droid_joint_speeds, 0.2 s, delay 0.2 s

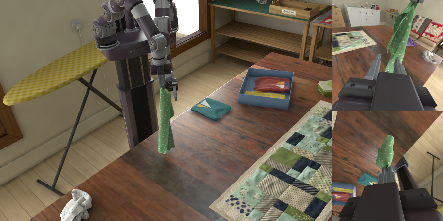R joints -15 47 -6 96 0 42 38, 505 -75 418, 0 0 -100, -40 -92 0, 2. L joints -33 45 76 70 10 -87 2, 441 -7 286, 90 -36 -25, -38 -93 0, 37. Torso joints 991. Base. Camera 1784 -619 1214, -76 33 -56, 45 89 -9

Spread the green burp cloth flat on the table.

[0.00, 0.00, 0.00, 0.00, 0.00, 0.00, 0.00, 1.00, 0.00, 0.00, 0.00, 0.00, 0.00, 0.00, 0.00, 0.61, 0.000, 0.000, 0.000, 0.00]
